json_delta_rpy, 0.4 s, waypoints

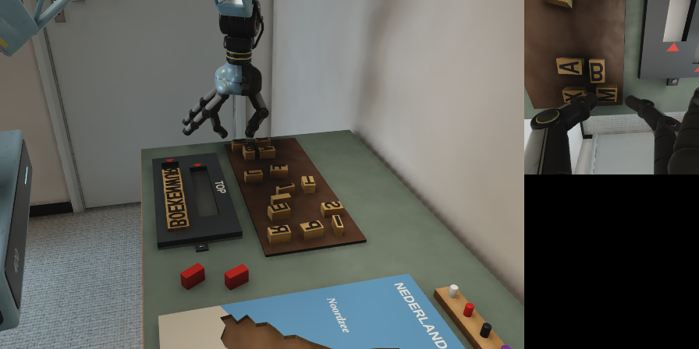R 618 498 58, -5 1 -100, -98 21 5, 44, tips 0 -35 176, 30 125 157, 0 33 178, -30 125 157. Camera 285 -516 536, 32 81 -50, 93 -37 1

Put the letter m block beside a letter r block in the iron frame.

{"arm": {"position": {"x": 5.0, "y": 3.2, "z": -3.5}, "rotation": {"roll": 0.3, "pitch": -0.4, "yaw": 0.0}, "thumb": {"thumb_x": 0.0, "thumb_y": 0.1, "thumb_z": -0.4}, "index": {"index_x": 0.0, "index_y": 0.0, "index_z": 0.1}, "middle": {"middle_x": 0.0, "middle_y": -0.5, "middle_z": -0.4}, "ring": {"ring_x": 0.0, "ring_y": -0.3, "ring_z": 0.0}}}
